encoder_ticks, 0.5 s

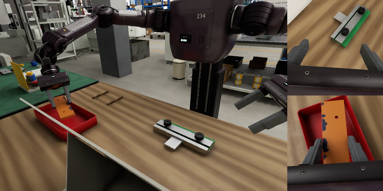R joints 103 41 -129 56 -34 55 -125, 664 -284 937, 17 61 -77, 97 -26 0, 49. L joints 125 103 -122 115 -56 28 -126, 447 315 990, 40 -66 -64, -86 -51 0, 100. Torso joints 697. Base. Camera 894 366 1240, -67 -60 -43, -65 76 -5
3221,2518,575,2682,1662,2674,622,49,3473,3215,655,3361,1410,2363,614,100,697,0,0,2048

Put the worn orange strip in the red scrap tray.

3133,2491,591,2621,1716,2677,624,34,3473,3215,654,3361,1410,2363,614,100,697,0,0,2048
